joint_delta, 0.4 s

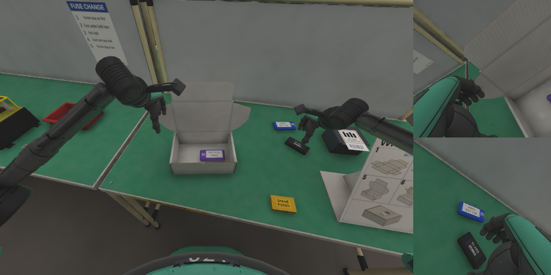R joints 37 70 -46 104 42 -61 56, 515 -374 124, 0 1 -100, 95 -31 0, 66, tips 15 6 124, 21 87 125, 3 88 125, -13 88 122, -28 90 109. L joints 45 42 -40 123 33 -97 51, 476 150 236, 0 2 -100, -100 -3 0, 68, tips 15 -6 124, 21 -88 125, 4 -88 125, -12 -88 122, -28 -89 109. Torso joints 323. Base. Head 0 46. Camera 103 0 577, 66 0 -75, 0 -100 0

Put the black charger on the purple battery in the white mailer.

R519419501428410392635504t500497500i500502500m501502500r501503500l500502499 L500500500500500500500499t500500500i500500500m500500500r500500500l500499500 B500500500 E500500
